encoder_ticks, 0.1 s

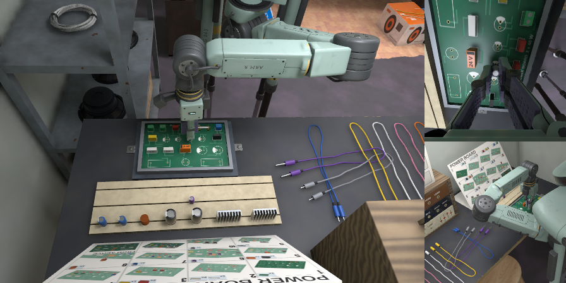R joints -53 109 75 129 66 89 -8, 564 -96 55, 0 1 -100, -94 -34 -1, 10. Torso joints 567. Base. Camera 1051 11 694, -59 -5 -81, -18 98 6
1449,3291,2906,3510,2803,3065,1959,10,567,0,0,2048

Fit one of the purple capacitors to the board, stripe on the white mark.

1448,3290,2912,3514,2808,3059,1947,0,567,0,0,2048
